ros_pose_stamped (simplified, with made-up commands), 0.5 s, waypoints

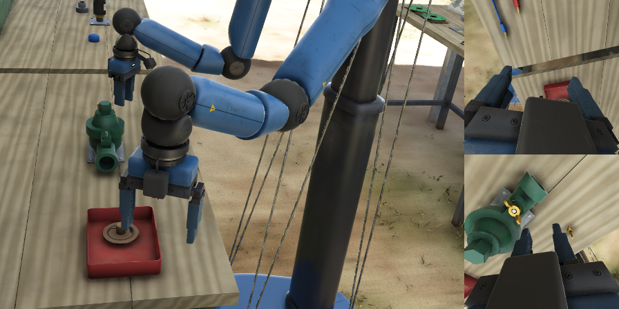R 431 -328 128, 3 -1 -100, -75 -66 -2, 36. L 628 458 269, 3 1 -100, 78 -62 1, 94. Camera 910 1146 810, -44 -76 -48, -89 45 9
right_pose: {position: {x: 0.4315, y: -0.3279, z: 0.1283}, orientation: {x: -0.912, y: 0.410, z: -0.015, w: 0.004}}
right_gripper: {position: 0.0360}
left_pose: {position: {x: 0.6278, y: 0.4583, z: 0.2688}, orientation: {x: 0.900, y: 0.435, z: 0.014, w: 0.000}}
left_gripper: {position: 0.0940}

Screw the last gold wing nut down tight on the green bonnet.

right_pose: {position: {x: 0.3331, y: -0.3187, z: 0.0416}, orientation: {x: -0.991, y: 0.137, z: -0.001, w: 0.001}}
left_pose: {position: {x: 0.6277, y: 0.4581, z: 0.2690}, orientation: {x: 0.900, y: 0.435, z: 0.015, w: 0.000}}
